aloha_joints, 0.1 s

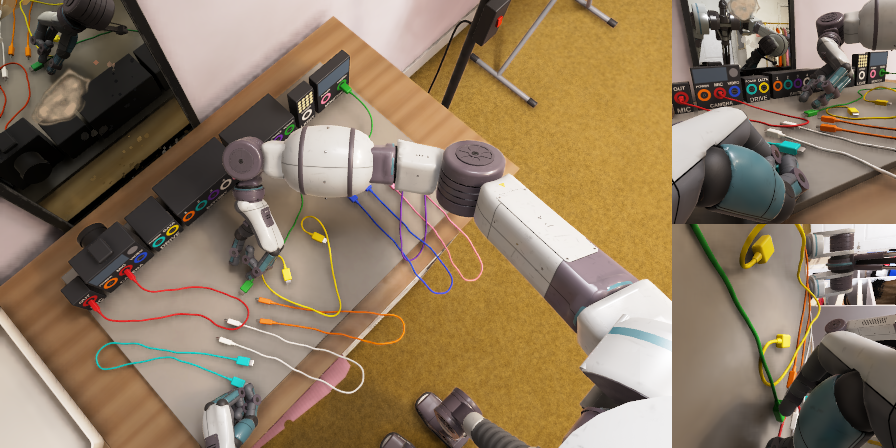R joints 82 22 -68 68 116 -93 -162, 694 57 41, 0 77 -64, -99 -7 -8, 13, tips 22 35 153, 23 82 155, 9 54 92. L joints 2 14 19 126 65 -65 -14, 484 238 -6, 14 -57 -81, -94 18 -28, 0, tips 48 -79 126, 30 -53 80, 8 -50 80. Torso joints 482. Base. Camera 374 84 1095, 22 -22 -95, -70 -71 0
[0.031, 0.244, 0.326, 2.192, 1.132, -1.130, -0.246, 0.00, 0.048, -0.079, 0.126, 0.030, -0.053, 0.080, 0.008, -0.050, 0.080, 1.430, 0.380, -1.190, 1.187, 2.029, -1.621, -2.831, 0.11, 0.022, 0.035, 0.153, 0.023, 0.082, 0.155, 0.009, 0.054, 0.092, 0.482, 0.000, 0.000, 0.000]

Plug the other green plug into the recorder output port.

[0.033, 0.239, 0.326, 2.165, 1.154, -1.128, -0.256, 0.00, 0.047, -0.079, 0.126, 0.030, -0.053, 0.080, 0.008, -0.049, 0.082, 1.438, 0.373, -1.180, 1.190, 2.045, -1.637, -2.799, 0.10, 0.021, 0.035, 0.153, 0.023, 0.082, 0.155, 0.009, 0.054, 0.093, 0.481, 0.000, 0.000, 0.000]
